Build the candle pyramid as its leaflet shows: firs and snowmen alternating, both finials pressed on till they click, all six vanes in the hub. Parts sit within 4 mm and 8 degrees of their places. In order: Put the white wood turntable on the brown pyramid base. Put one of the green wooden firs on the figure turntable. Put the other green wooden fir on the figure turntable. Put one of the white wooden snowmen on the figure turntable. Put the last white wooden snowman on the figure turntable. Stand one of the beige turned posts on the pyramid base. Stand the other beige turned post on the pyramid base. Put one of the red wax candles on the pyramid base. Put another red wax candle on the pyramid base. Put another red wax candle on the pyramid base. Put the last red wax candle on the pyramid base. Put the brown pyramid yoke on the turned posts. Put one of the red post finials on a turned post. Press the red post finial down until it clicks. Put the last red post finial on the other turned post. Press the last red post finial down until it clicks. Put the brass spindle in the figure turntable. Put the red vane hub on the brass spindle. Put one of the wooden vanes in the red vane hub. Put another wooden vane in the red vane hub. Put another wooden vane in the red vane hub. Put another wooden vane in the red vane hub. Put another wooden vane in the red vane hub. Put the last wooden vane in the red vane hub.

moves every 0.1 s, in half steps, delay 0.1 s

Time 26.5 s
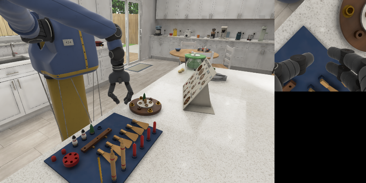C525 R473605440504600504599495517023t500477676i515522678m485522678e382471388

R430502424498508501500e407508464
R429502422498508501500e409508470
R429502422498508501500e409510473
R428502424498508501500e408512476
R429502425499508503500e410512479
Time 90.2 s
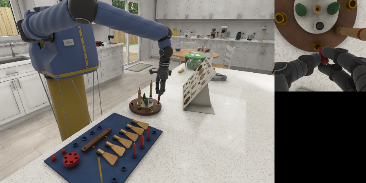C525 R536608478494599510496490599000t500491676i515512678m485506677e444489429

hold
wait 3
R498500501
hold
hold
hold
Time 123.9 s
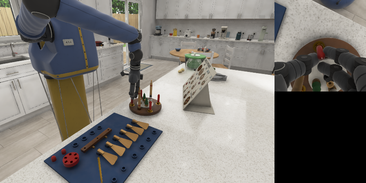C525 R493611471493599509521492597001t500487676i515514679m485506676e417484404

R499508503t500504498i500491496
R499510503t500501499i500497499
R499510503498500501500t500499500i500501500m500501500
Rt500498500i500503500m500503500
Rt500497500i500504500m500504500
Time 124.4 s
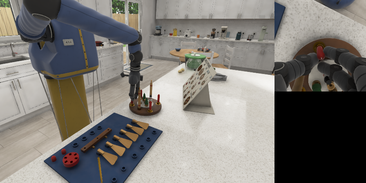C525 R493613471493599509521493597003t500485677i515516679m485506676e418486404

Rt500496500i500504500m500505500
Rt500495500i500504499m500509501
Ri500502499m500509502
hold
R501496504m500504502
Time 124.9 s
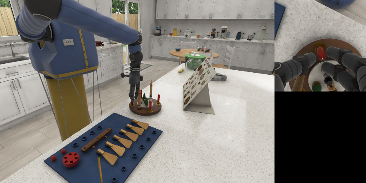C525 R493613471493599509521493597016t500480677i515520678m485516677e418486404

R501486504i500499500e498492501
R499474503m500502501e493480500
R499462503m500501500
R497456499
R489446484500492500500
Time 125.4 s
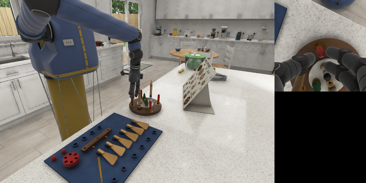C525 R493608471493599509521493597018t500479677i515519678m485519678e417481404

R479444463499482498500t500496500i500504500m500504500
R468464440498472497500t500492500i500508500m500508500
R459492424497464499500t500492500e446476472
R454514413497460499500e445486470
R454520413496460498500e444494468
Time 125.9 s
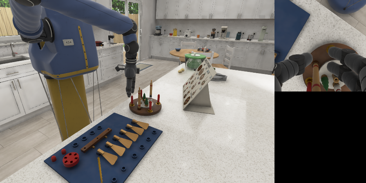C525 R485600457493600506499494600032t500472677i515526678m485526678e404473398

R454524413498460497500i500501500m500501500e443502467
R454524413498460497500e440502466
R454524413498462497500e440502469
R455524414498462497500
R454522413498460497500
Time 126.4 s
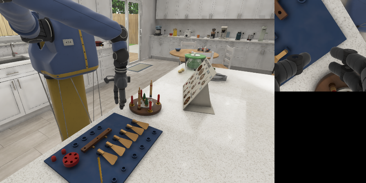C525 R474607433494600503464495593034t500471677i515527678m485527678e388473389

R454524413498460497500
R454524413498460497500e436506474
R452524414498460497500e437506476
R455522414499462496500e428526470
R455522414499462496500e426542466
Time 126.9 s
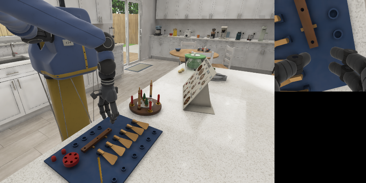C525 R462614410497600501433497574034t500471677i515527678m485527678e370475382

R456524419499464496500e427550468
R462522431498468497500e436554471
R476524455499480498500e462548480
R490522482500490500500e489532491
R499512498
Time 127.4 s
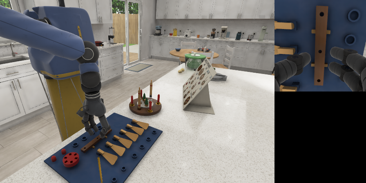C525 R453621392500600502416499554034t500471677i515527678m485527678e357486376

hold
hold
hold
R498506501497500499500
R499512503i500499500
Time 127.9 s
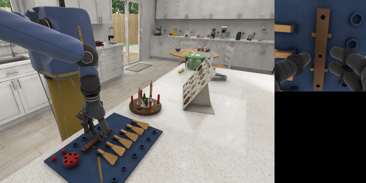C525 R453622392500600501416499554034t500471677i515527678m485527678e357486376

R498516504t500503499i500497499m500497499
R499512503499500498500t500503500i500498500m500498500
R499506503t500503499i500498499m500498499
Rt500505499i500496499m500496499
Rt500500501i500499500m500499500
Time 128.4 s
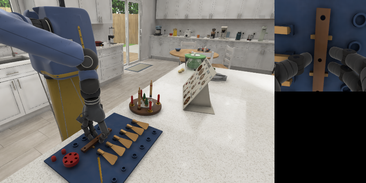C525 R452626392500600500416500554030t500474676i515525678m485526678e357488376

Rt500499501m500500501
Ri500502501
R499498503
R499500503t500505500i500496500m500495500
R501502504i500495500
R501502504t500505500i500495500m500495500
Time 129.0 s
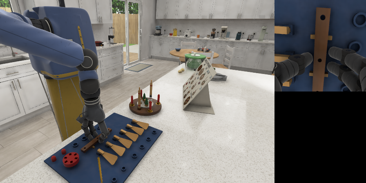C525 R453626392500600500416500554022t500477677i515522678m485522678e357489376

Rt500505500i500495500m500495500
Rt500501500i500499500m500499500
Rt500508497i500495498m500494498
Rt500515494i500489496m500489496
Rt500520491i500485494m500485494
R501490504
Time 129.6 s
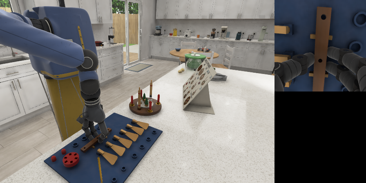C525 R453627392500600500416500554017t500480676i515520678m485520678e357489376

R501478504i500485494m500484494
R502456506
R503432508
R509412516e495454511
R517402527e506444515
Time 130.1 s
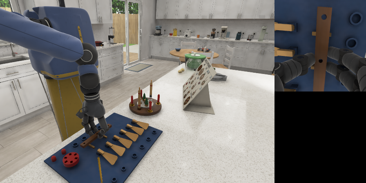C525 R453617393501600500416501554016t500481676i515520678m485519678e355482377

R528400541
R538406554
R544418564
R553430573
R556442581e563468527
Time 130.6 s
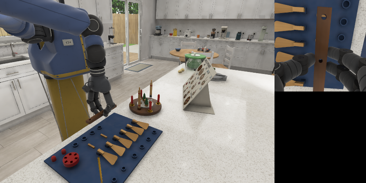C525 R462593405501600500416501554016t500481676i515520678m485519678e363470382

R559454586e569472530
R561462589e575478531
R564470592e578486531
R565478594e579492533
R564486592e581498536
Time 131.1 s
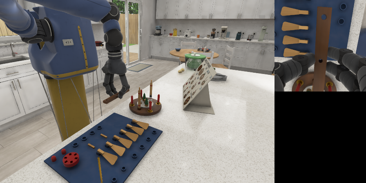C525 R478584427500600500416500554016t500481676i515520678m485519678e383463391

R565490594e582500538
R565494594503500501500e582502541
R565496594
R564498592
R565498594
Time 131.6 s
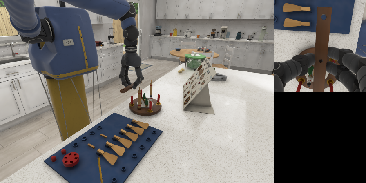C525 R493582448499600501416499554016t500481676i515520678m485519678e401462401

R565498594e580506556
R561500589
R557500582
R543506562
R521514534
